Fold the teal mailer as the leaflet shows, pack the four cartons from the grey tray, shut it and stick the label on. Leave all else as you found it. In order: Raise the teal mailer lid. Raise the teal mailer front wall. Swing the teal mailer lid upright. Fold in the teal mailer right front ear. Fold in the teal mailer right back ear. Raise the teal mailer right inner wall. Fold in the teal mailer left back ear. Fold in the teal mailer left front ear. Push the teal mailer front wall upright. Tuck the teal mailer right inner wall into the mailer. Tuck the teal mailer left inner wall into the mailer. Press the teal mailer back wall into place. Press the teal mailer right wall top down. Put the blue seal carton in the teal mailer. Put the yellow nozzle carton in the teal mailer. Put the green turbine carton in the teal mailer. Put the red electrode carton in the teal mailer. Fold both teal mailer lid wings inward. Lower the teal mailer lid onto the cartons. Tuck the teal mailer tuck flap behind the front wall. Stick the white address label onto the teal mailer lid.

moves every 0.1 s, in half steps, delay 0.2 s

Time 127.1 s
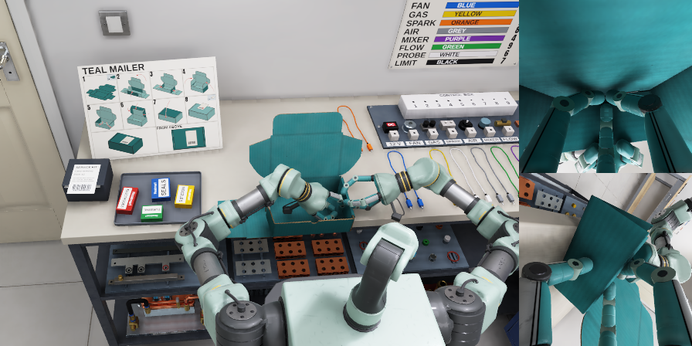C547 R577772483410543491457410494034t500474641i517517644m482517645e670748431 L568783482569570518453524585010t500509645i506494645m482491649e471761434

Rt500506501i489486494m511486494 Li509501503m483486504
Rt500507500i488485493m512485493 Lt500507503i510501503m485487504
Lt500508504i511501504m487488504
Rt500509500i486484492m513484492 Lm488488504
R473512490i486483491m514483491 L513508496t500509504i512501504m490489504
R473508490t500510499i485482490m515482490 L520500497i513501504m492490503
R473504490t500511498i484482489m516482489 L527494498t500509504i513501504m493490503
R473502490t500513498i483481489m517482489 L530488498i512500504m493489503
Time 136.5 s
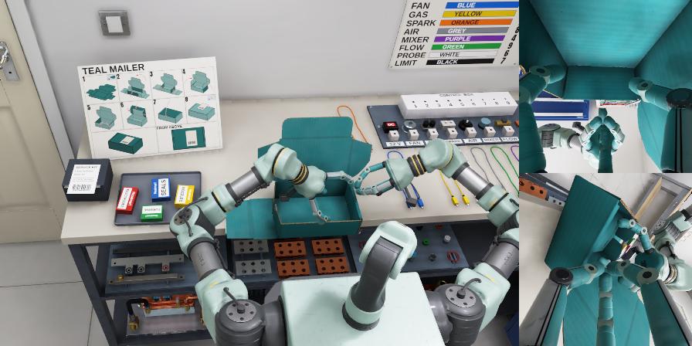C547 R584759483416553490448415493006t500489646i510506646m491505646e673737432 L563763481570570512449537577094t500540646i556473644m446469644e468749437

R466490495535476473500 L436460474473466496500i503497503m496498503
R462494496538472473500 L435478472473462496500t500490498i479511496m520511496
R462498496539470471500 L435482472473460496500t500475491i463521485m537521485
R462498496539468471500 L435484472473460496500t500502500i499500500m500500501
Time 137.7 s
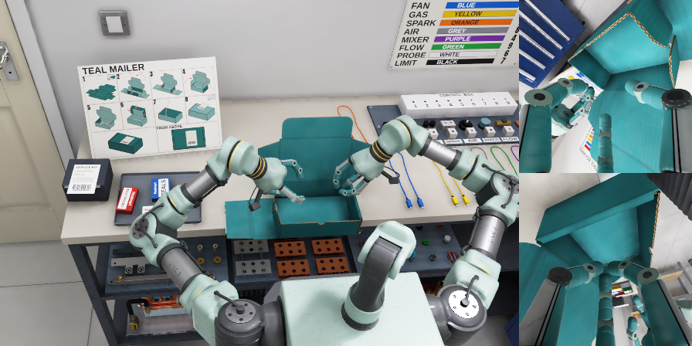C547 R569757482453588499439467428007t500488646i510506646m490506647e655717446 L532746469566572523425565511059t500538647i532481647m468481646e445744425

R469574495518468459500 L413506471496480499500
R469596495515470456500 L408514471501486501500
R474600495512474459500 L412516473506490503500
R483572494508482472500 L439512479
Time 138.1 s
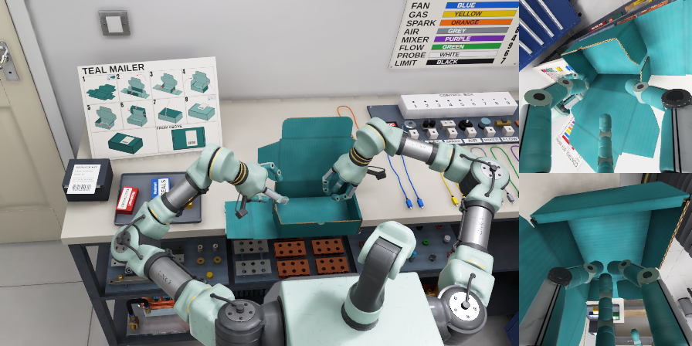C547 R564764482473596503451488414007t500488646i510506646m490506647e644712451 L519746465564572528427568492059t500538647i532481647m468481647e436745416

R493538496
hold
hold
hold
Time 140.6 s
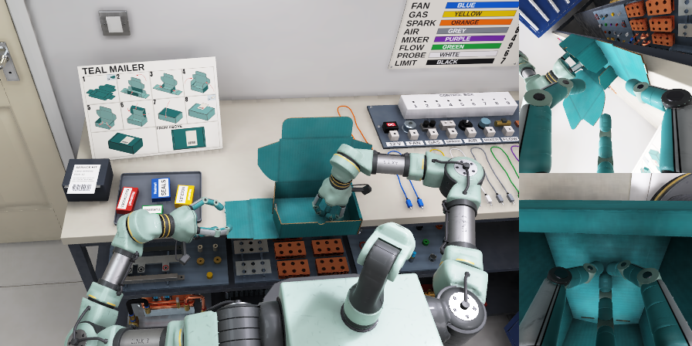C547 R562783480491599507459502409006t500488646i509505645m490506646e634717455 L484767454582538542460591497059t500538647i532481647m468481647e420765366

R504520496i503501502 L567552526
Ri503501503 L574524522
Rt500499501i504501503 L574506516
L568496514
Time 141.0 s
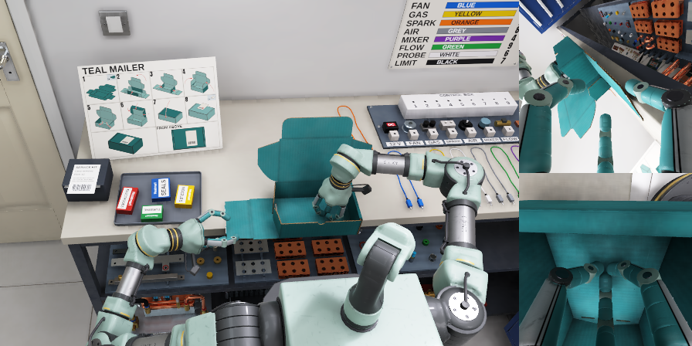C547 R562783480491599507459503409006t500489646i509506645m490506646e635717455 L491780458585531542467594497059t500538647i532481647m468481647e427777365

L550470512499502504500e513506541
Ri505501503 L530444518497504506500e502486552
L513440538497508506500
Ri506501504 L506448559494512506500
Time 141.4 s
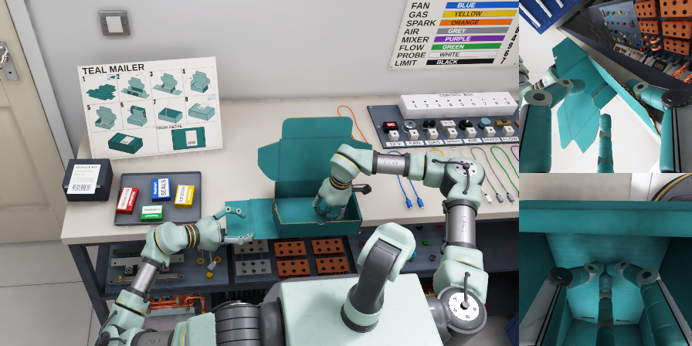C547 R562783480491599507459503409006t500489646i508505646m490506646e634717455 L501779460585533541466594497059t500538647i532481647m468481647e430780371

Ri506502504 L511448566493516507500
Rt500498501 L522436558490520510500
Ri507502504 L537428539490520513500t500498500
L553426524490520513500
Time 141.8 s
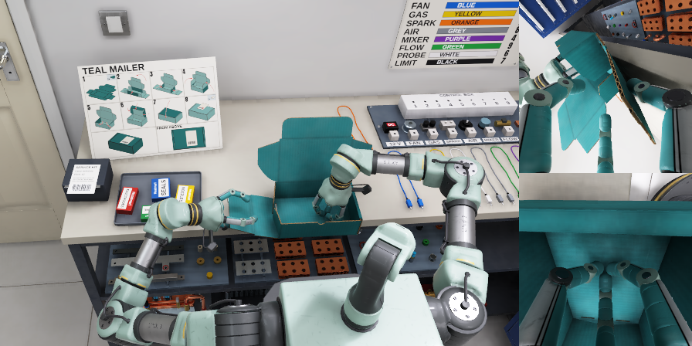C547 R562783480491599507459503409006t500489646i508505646m490506646e634717455 L503770469586537534462592496060t500539647i532481647m468481647e431775385

L565432514489518514500t500497500
Ri508503504 L574438511489518514500
L582450511489518514500t500497499
Ri509503505 L588462511490518513500t500497499
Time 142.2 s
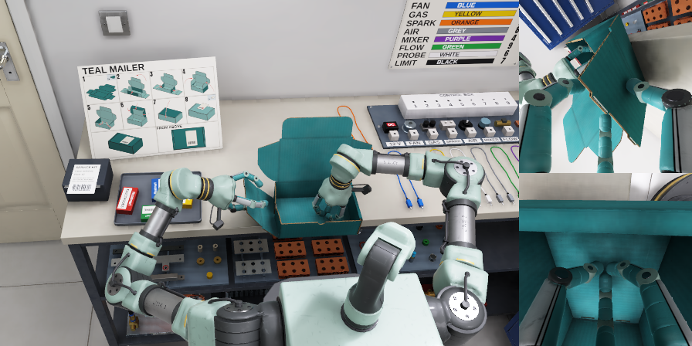C547 R562783480491599507459503409006t500488646i508505646m490506646e634717455 L511759473587545521455589495060t500539647i532481647m468481647e434766402

L591478510490516510500t500497499
L593490510493510507500
Ri510504505 L593496510496506504500
L589498512
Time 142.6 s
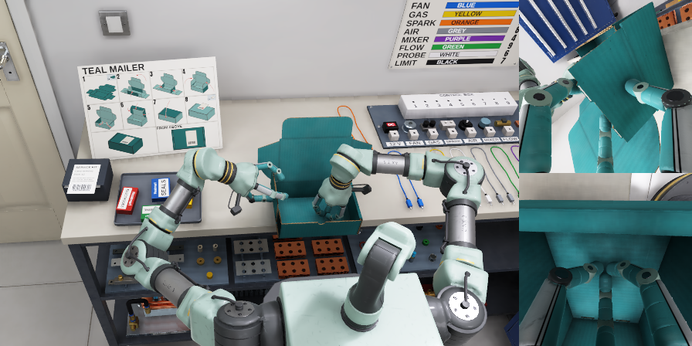C547 R562783480491599507459503409006t500488646i508505646m490506646e634717455 L525753474585552510448585495059t500537646i532481647m468481647e441758416

L572500509
Ri510505505
Rt500499502i511505506
Ri511505506 Lt500501501
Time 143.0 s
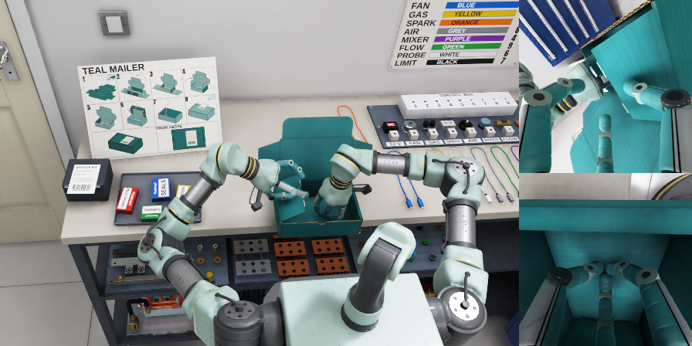C547 R563783480491599507458503409006t500488646i509505646m490506646e634716455 L538753476584554508446584495058t500535646i533481647m468481647e450757425

Ri512506506 Lt500502501
Lt500503501
Rt500498501 L496502499500500497500t500493501i492505500m507505500
L480504500501500493500t500489501i489506500m510506500
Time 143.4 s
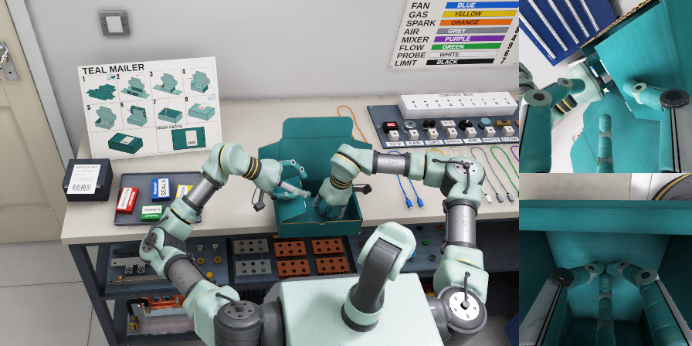C547 R563783480491599507458503409006t500489647i509505646m490506646e634716455 L539753476584553508447584495058t500535646i533481647m468481647e451757425

Ri513506505 L466506500500500489500t500488500i489506500m510506500
L459508502501500487500t500495500i490506500m510506500
L458508500501500487500t500497500i495503500m505503500
Rt500497501i514506506 L458508500503500486500t500501500i498501499
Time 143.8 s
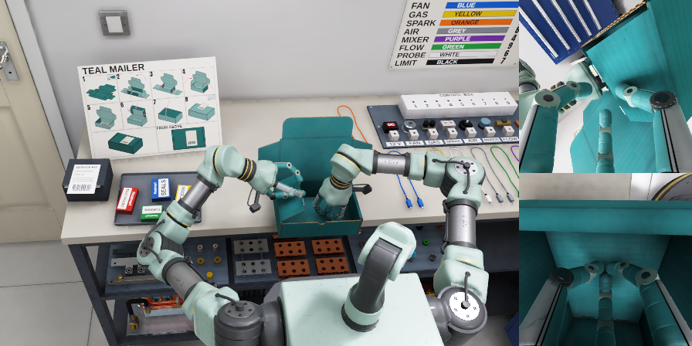C547 R563783480491599507458503409006t500489647i509505646m490506646e634716455 L535753476586550508450587495034t500522646i523486647m477487647e450759423

Ri514506506 L458508500501500487500t500493498i491506496m509505496
L460512500500500489500t500486494i482511490m518510490
Rt500497501i515507506 L465518499500500492500t500481491i477514485m523513485e490522476
L466524497t500506503i506497503m494497503
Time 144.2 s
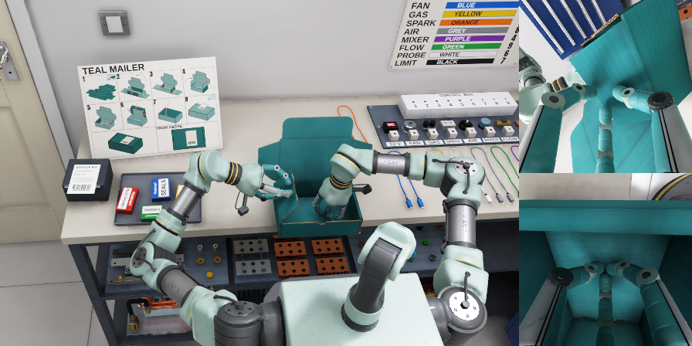C547 R563783480491599507458503409006t500489647i509505646m490506646e634716455 L528755476590543508457590496020t500518645i515491645m484491645e446763418

L475528497500500506500t500513506
Rt500497501 L487530499499500518500t500512505m489493507
Ri516508507 L500532500497500531500t500507503
L508530500496500541500i502498501
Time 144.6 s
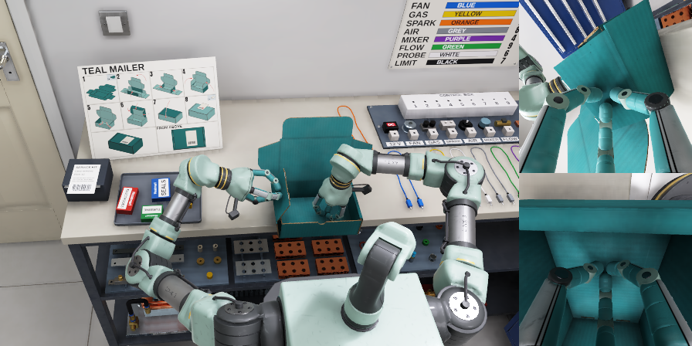C547 R562783480491599507458503409006t500488646i509505646m490506646e634716455 L522759476590542509458591496018t500518646i515492645m485492645e444765414

L513526501496500544500t500501500
Ri517509507 L516520501495500545500t500499499m498500500
L517514500495500545500
Ri517510507 L518514501496500547500
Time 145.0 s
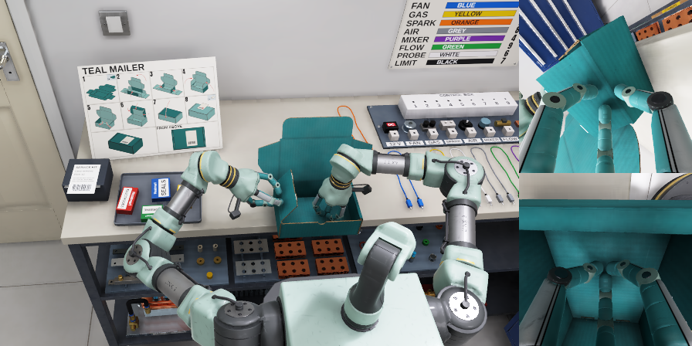C547 R562783480491599507458503409006t500488646i509505646m490506646e634717455 L523765476579561507439579495025t500522647i518490646m483489646e443759417

L520516503495500548500m498501501
Ri518510507 L521516501495500548500i501503500
Ri518511507 L520516503495500548500m498502501
Rt500498502i518511508 L518516501496500547500i501503501m498502501
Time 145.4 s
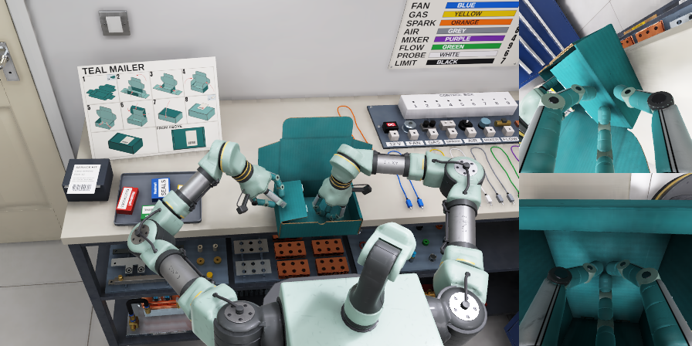C547 R562783480491599507458503409007t500488646i509504646m490506646e634717455 L525767476561579506421561493026t500521646i517488646m483488646e445749424

Ri519511508 L518518501496498547500
Ri519511508 L516522501495498548500i502503501m498503501
L511522500495500540500
L506516500497500525500t500499500i502504500
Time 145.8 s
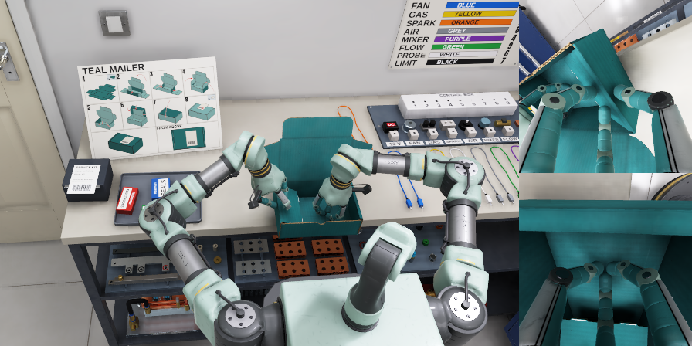C547 R563783480491599507458503409006t500489647i509505646m490506646e634717455 L527769476538592504408538492026t500521646i517488647m482488647e452738432

Ri520511508 Lt500498500i502504500m499504500
L501506499i502504500
Ri521511508 L501506499499500501500
Lt500497500i502504500
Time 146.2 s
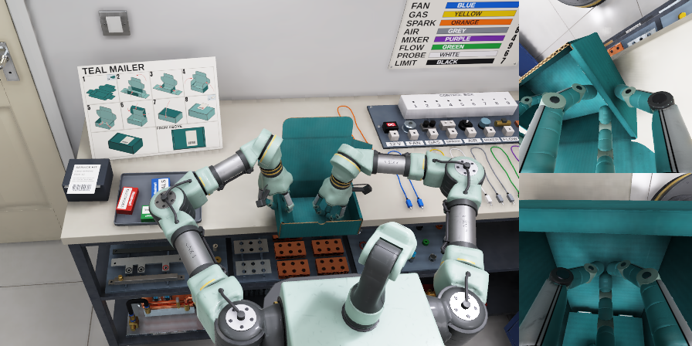C547 R563783480491599507458503409006t500489647i509505646m490506646e634716455 L528771477524597503403525491027t500522647i518489647m481489647e458732436

Lt500497499m500503499
Rt500496501i521512508 L500498500500500500500
Ri522512508 Li501504500
Lt500497499m500504499
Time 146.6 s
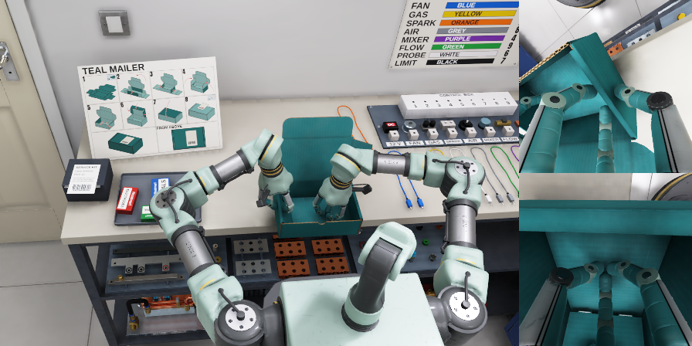C547 R563783480491599507458503409006t500489647i509505646m490506646e634716455 L528771477524597503403524491027t500522647i518489647m481489647e458732436

hold
Ri522513508 Li501504499m500503499
R499506496497500506500i523513508 Lt500498499i503503499m499503499
R493484496496500513500 Lm499502499
R484470493493500527500 Lt500498498
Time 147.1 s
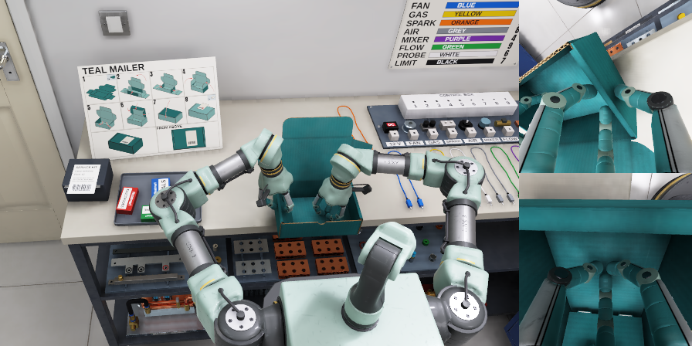C547 R562783480491599507459502409007t500488647i509505646m490506646e634716455 L528771477524597503403524491027t500522647i518489647m481489647e458732436

R476466490490498538500t500502499 Lm498502500
R465470490492498545500t500503499i509507502
R450472493493498550500i489495497
R433478494502498544500i482490494
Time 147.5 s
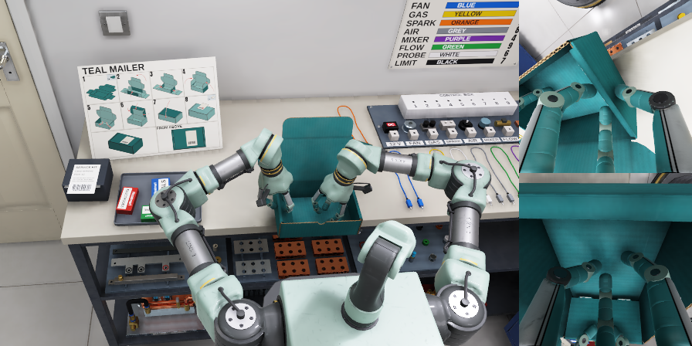C547 R559779479476597503459493409024t500486647i530516654m490506646e638719454 L528771477524597503403524491028t500523646i520489646m481489646e458732436

R418486492510498532500i482490494 L500500497t500497499
R418500492512498528500
R432518492507496532500i495497498 Lt500496498i496503498m504503498
R458528495502496535500 L497498497501500490500t500492497i490506496m510506496
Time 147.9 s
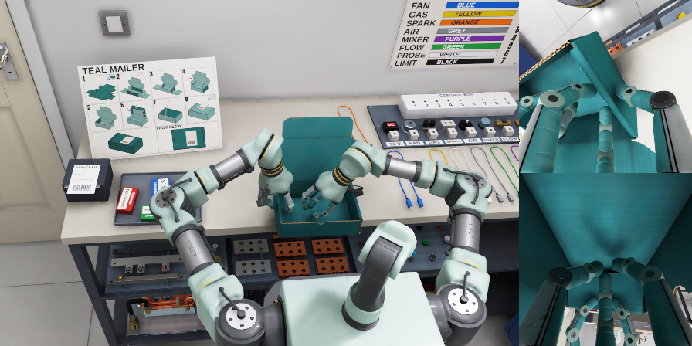C547 R548776479454589504463485408010t500488647i514508648m490506646e641727453 L528771477524597503403524491029t500523646i520490646m481490646e458732436

R473526496497496534500 L496496496501500473500t500488495i484508493m515508493
R484518496497498528500 L493492496504500459500t500486494i484509492m515509492
R487514496497498523500 L490486496504500450500t500489496i491507495m509507495
R489510497499498518500 L489484497505500446500t500492497i499504499m502504499
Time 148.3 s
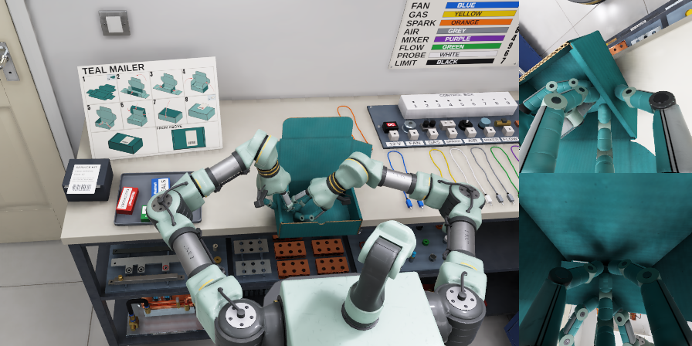C547 R539780478439579504468479407008t500488647i511506647m490506646e641737452 L528771477532595503406532491017t500521646i511491643m489491643e456734435

R490506496499498513500 L489482497507500445500t500495498i503502501m497502501
R491504497500500508500 L489482497507500445500t500496499i505501502m495501502
R491502497 L487482496507500445500t500497499i506500502m495500502
R487500496m498501501 L487486496505500446500t500497500i505499502m495499502
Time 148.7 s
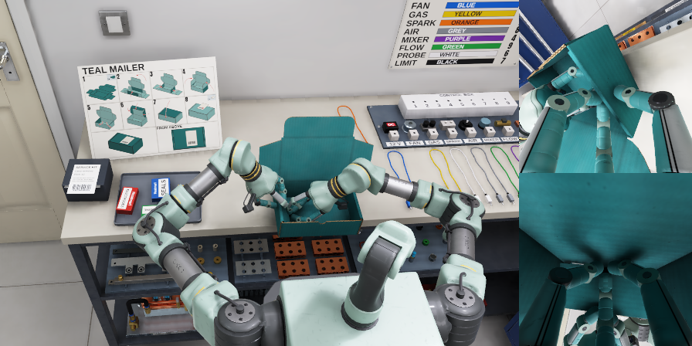C547 R538781478431572502471476407007t500488647i510506647m491505646e643744450 L527768477559581506420559492014t500521646i509492643m491492643e448746427

R482496496 L489490497504500448500t500499500i504498502m496498502
R476494496m496502502 L491492497505500452500t500502501i506497502m493497502
R470492496i501500500 L491494497504500459500
R467488493m493504504 L494498497504500467500i504498501m496498501
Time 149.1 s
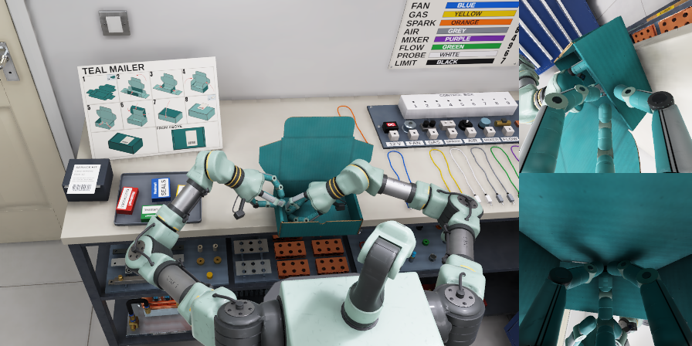C547 R535781478430571503471475407005t500488647i509506647m493504645e642745450 L525766476580559507441581494021t500522647i515491645m486491645e444758418

R465486493m491505505 L500502497503500475500
R463484492i498502500m489506506 L507504496501500482500t500496499
R463482492i497503500m487508507 L511506497
R465480493i497503500m484509508 L514506497t500496499
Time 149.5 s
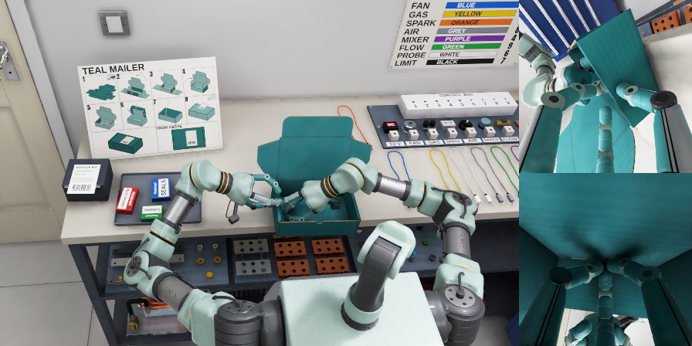C547 R532780478431572503471475408003t500488647i512504647m497501643e639745452 L522765476589544509456590496030t500525647i519489646m481489646e443766413

R466478492i497502500m481511509 L517506497
R470480493m478513510 L518506496
Ri499499500m475514510 Lt500499501
Ri499498499m472516510 Lt500500502
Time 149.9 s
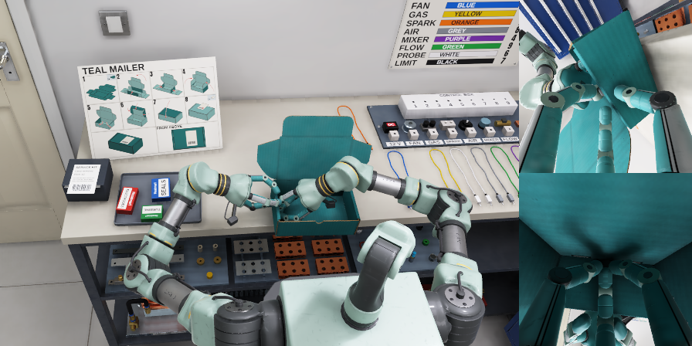C547 R528778477430572503471475408002t500487647i511508647m501499642e635744453 L522765477590542510459591496027t500521645i519489646m481489646e443768411

Rm470517511 Lt500501503
Rm467519511 Lt500503503
Rm465520510 Lt500504504
R484492493m463521510 L524506496t500505504
R493494493m461522510 L524508496501502493500
R503496494m459523511 L524512496501502490500t500506504
